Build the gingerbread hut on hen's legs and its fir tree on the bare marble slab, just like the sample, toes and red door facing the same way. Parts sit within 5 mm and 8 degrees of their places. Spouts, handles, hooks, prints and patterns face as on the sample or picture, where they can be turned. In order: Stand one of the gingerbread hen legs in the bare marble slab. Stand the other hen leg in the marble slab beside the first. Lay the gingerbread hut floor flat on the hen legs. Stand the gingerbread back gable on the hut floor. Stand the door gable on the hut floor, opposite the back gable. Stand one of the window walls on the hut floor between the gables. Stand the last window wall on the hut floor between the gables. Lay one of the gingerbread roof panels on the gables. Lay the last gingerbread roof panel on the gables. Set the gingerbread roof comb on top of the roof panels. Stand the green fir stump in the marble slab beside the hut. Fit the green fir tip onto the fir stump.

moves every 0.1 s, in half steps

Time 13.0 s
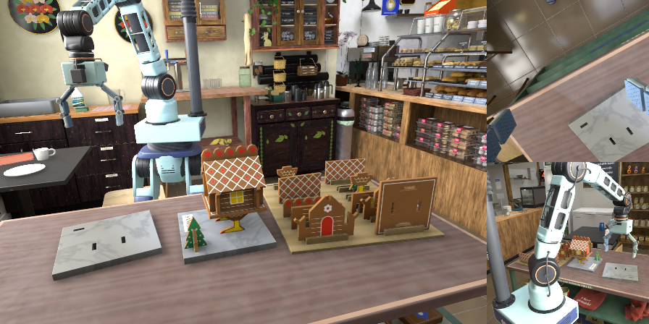C517 R391542479500600501600500503138e399439559

hold
B501501500
B503505500
B505510500
B507516500
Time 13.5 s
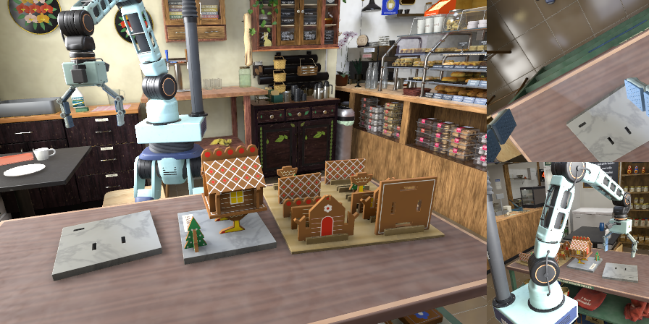C517 R393542477500600501600500503138e401439558

B510521500
B512525500
B514528500
B516531500
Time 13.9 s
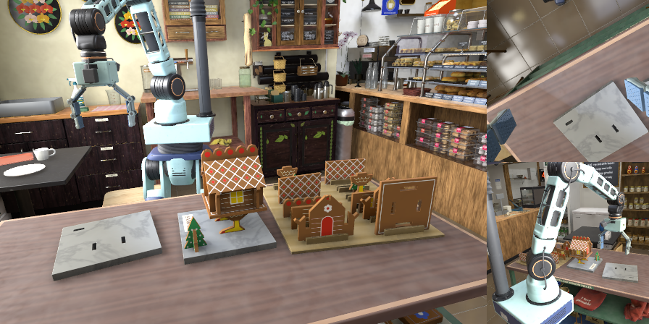C517 R403542473500600500600500503138e412439553

B517533500
B518536500
B518537500
B518537500
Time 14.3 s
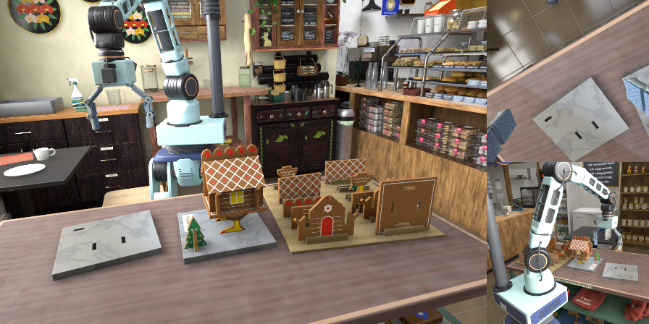C517 R419542466500600501600500503138e427439546

B518537500
B518535501
B517533501
B515530500
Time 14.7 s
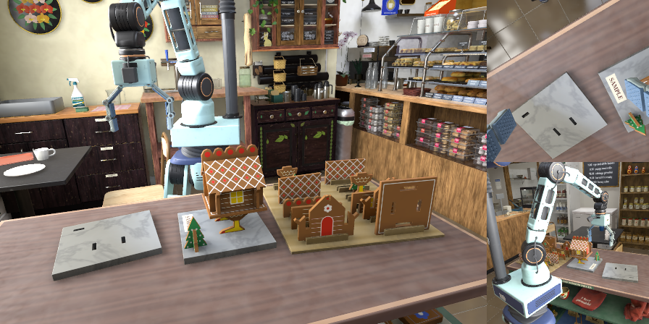C517 R435542458500600501600500503138e443439538

B513528500
B512524500
B510520500
B507515500
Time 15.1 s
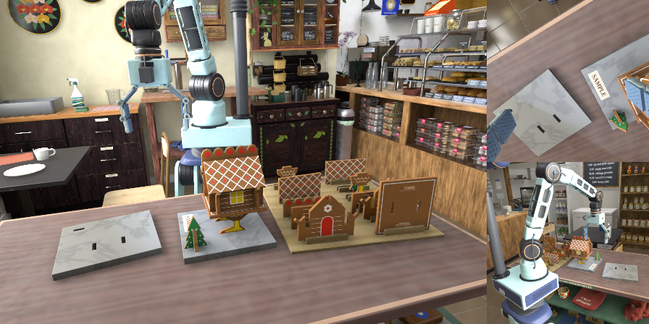C517 R446542453500600501600500503138e453439534

B505510500
hold
hold
hold
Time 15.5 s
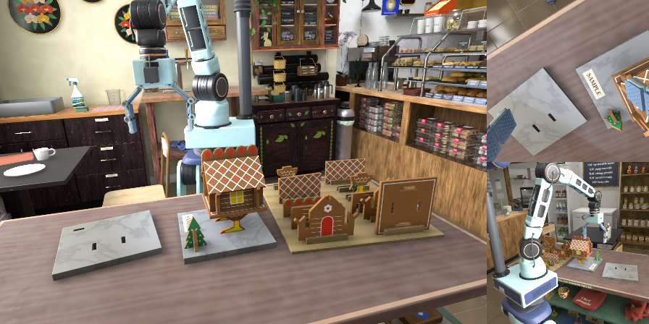C517 R448543452500600501600500503138e456439532

hold
hold
R509502504500504500460
R521506509500510500460
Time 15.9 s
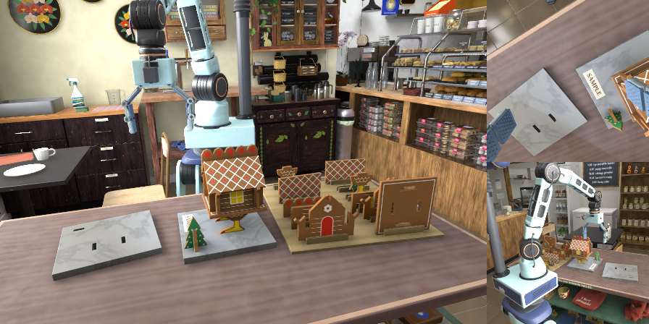C517 R448543452500600501600500502136e456439533

R540510515500518500460
R556514520500526500460
R569518527500534500460
R575520530500538500460
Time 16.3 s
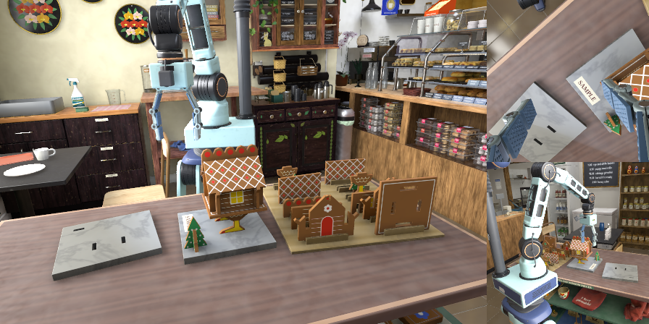C517 R459546457499600500599501483085e460438536

R579522533500538500460
R579522533499538498460
R579520533501538497466
R578520531501538497500
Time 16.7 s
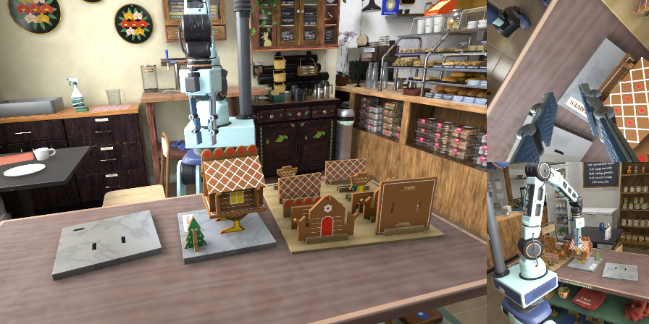C517 R476550464500600500590500456027e465437539

R578522531500538500500
R579522533500538500500
R578520531499538498500
R577520529501538497500
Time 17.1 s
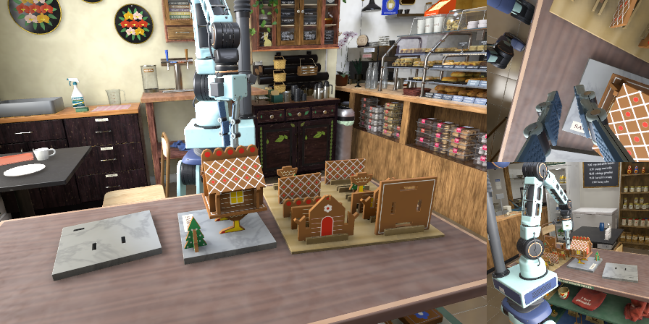C517 R493555471499600500574500432022e469436540

R578520531501538497500
R578522531502538499500
R578522531500538500500
R578522531499538498500
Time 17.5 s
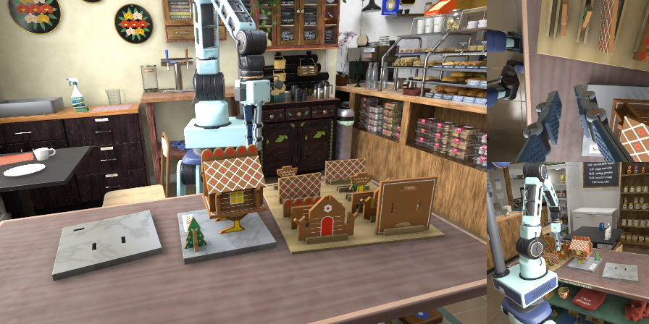C517 R510560478499600500552501414022e473437537

R575522530501538497500
R572526529501536497500
R561534524499530498500
R547538520499524498500
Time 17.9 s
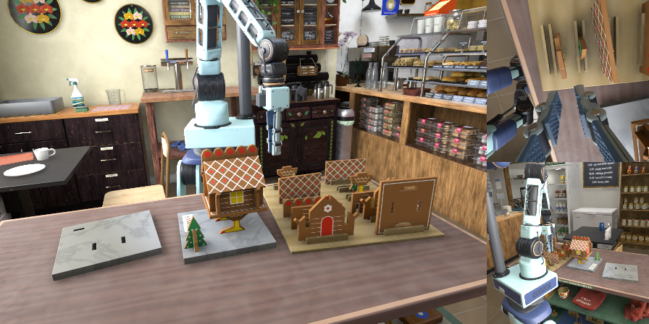C517 R525566484500600500528500404022e478439532

R526532511502514499500e512512471
R511524503e504508478
R502512499e499504489
R501504502499500498500
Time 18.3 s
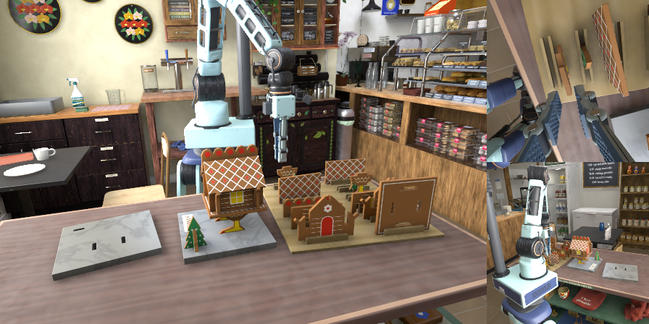C517 R528571486500600500522500403022e480441527

hold
hold
R499512498
R499526498
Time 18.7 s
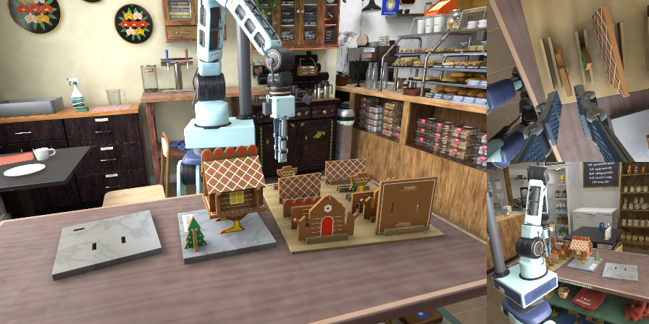C517 R528572486500600500522500402022e480441527

R500542500
R499550503
R501542502
R500528500500500500500
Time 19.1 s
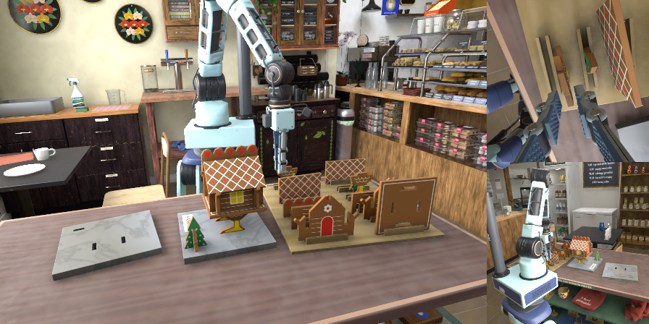C517 R528581486500600500522500402022e483445521

R500512500
hold
hold
R500500500
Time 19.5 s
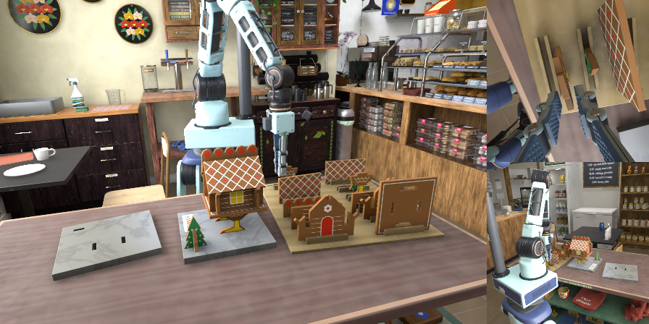C517 R528583486500600500522500402022e484445520

R500500500500500500485
hold
hold
hold
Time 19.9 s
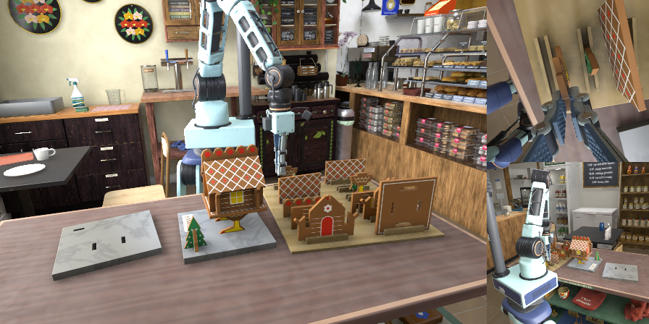C517 R528583486500600500522500402008e484445520

hold
hold
R500498500
R500488500
R499476498
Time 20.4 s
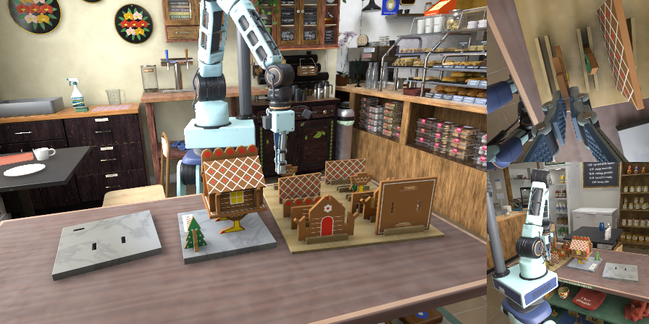C517 R528582486500600500522500402007e484445521

R496464497500498500500
R490456494500496500500
R464456483500486500500
R437462472500476500500
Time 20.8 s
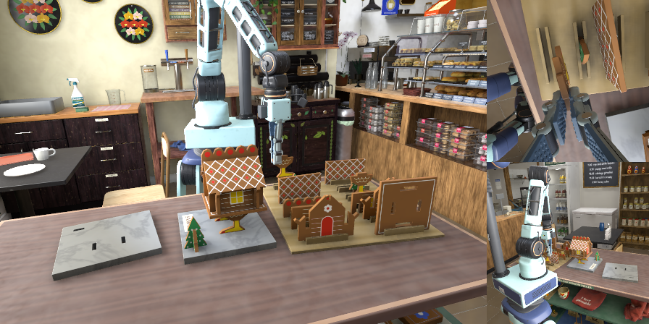C517 R525573484500600500527500404007e479441527

R417474463500468500500
R407482457500464500500
R404488456501462502500
R401490455501462502500
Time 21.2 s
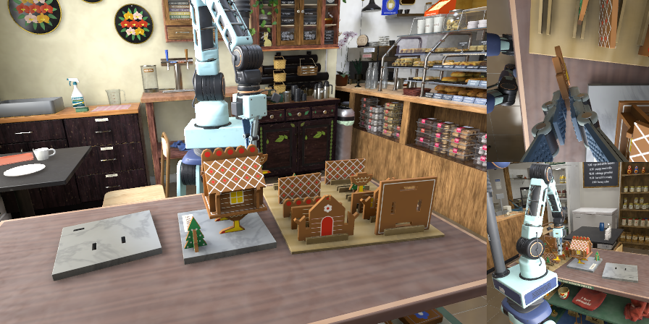C517 R503568474500600501553500415007e471440530

R401490455498462501500
R401490455498460501500e460502494
R403490454498460501500
R406492451499462503500
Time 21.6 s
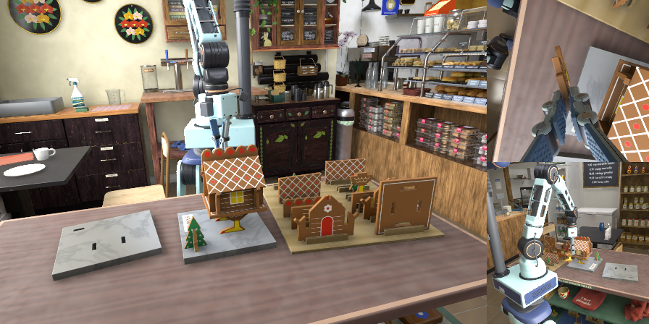C517 R482566464501600500575499434007e463440528

R409494449499462503500
R410496446499462503500
R411500443498462501500
R414502442500462500500
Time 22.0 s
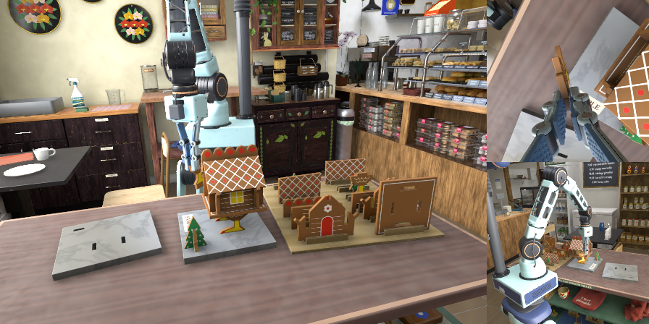C517 R463565452501600500591499458007e454443523

R417502438500462500500
R417504433499460503500
R420508432499462503500
R424510430498462501500e447548456
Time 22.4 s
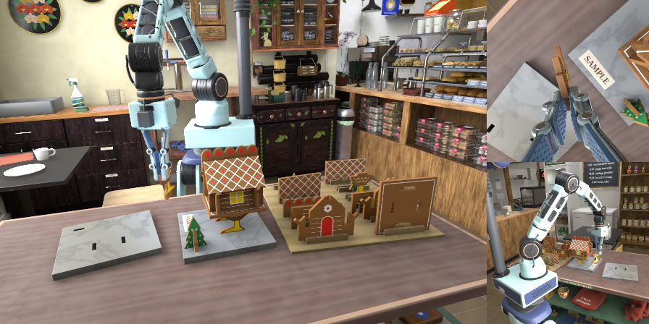C517 R446566437500600501599500485007e444451513

R424512425498462501500e444554455
R424512425498462501500
R425512424498462501500
R425512424498462501500
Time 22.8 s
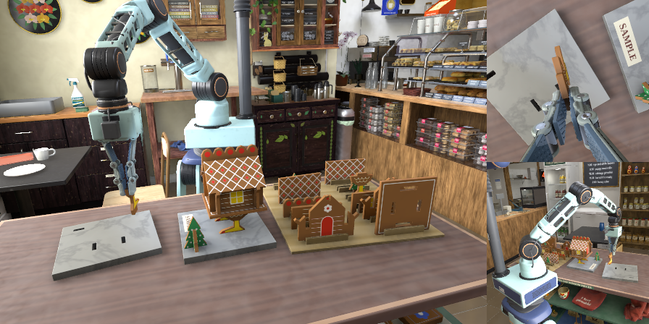C517 R429569420501600501599499514007e433464502

R426514426498462501500
R431518430496464502500
R444526442496472502500
R459532456498478501500
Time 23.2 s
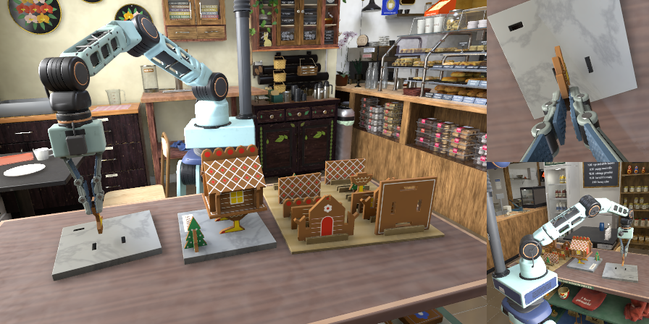C517 R416573407501600501593499537007e427481492

R477528474499486503500
R490522490
R498510496
hold
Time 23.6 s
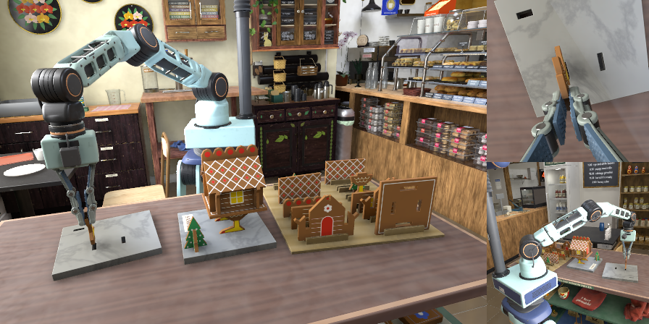C517 R414577404500600501591500541007e427488489

hold
hold
R502502499
R501506497
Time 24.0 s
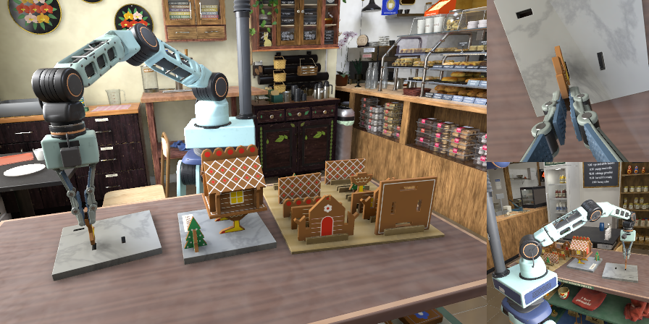C517 R414578404500600500591500541007e427488489

R503510496
R501508497499500498500
R499508498
R500506500
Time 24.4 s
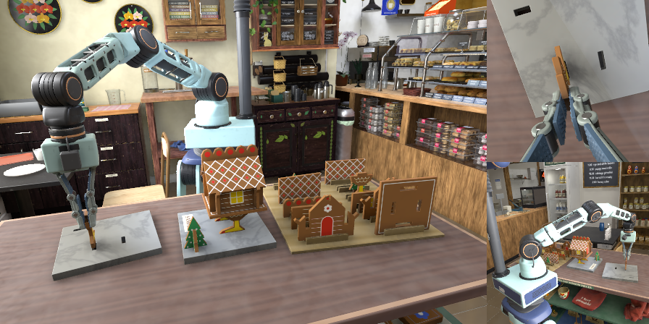C517 R414580404501600500591500541007e427489488

R502506499
R500504500
R500506500
R500510500
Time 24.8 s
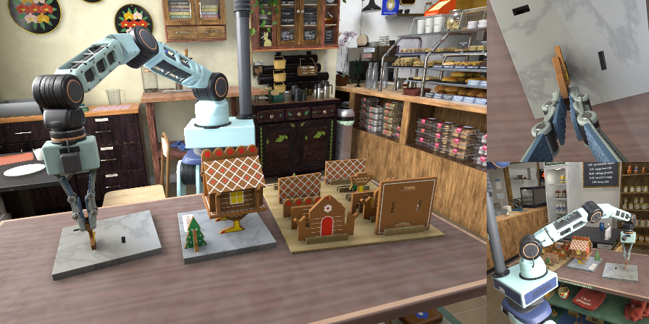C517 R414581404500600500591500541007e427489488

R500512500
R500516500
R502512499
R502510499
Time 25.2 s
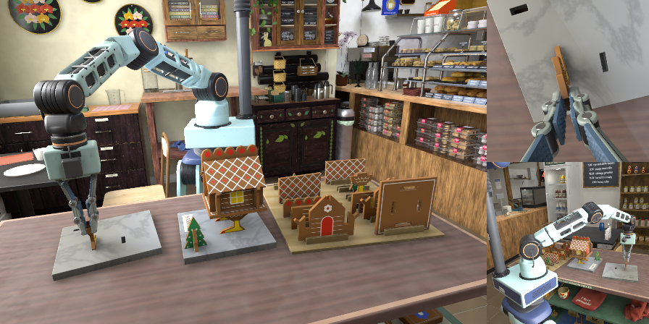C517 R414583404500600500591500541007e427490488

R502508499
hold
R499502498
hold
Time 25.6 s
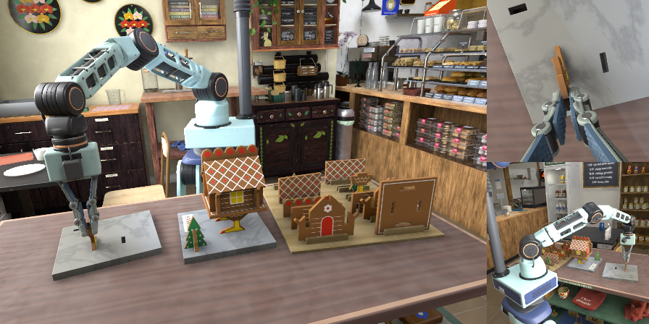C517 R414584404500600500591499541007e427491487

hold
R500502500500500500515
hold
hold
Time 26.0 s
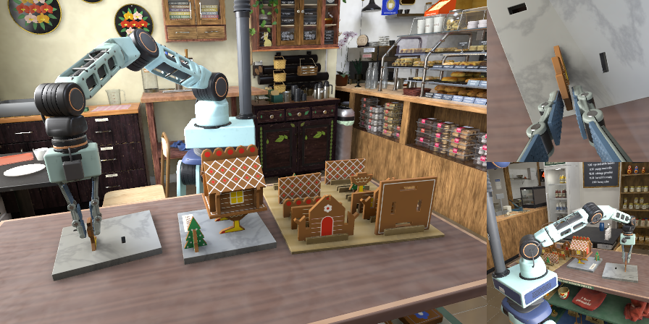C517 R414584404500600501591499541022e427491487

hold
R500494500
R500482500
R500470500
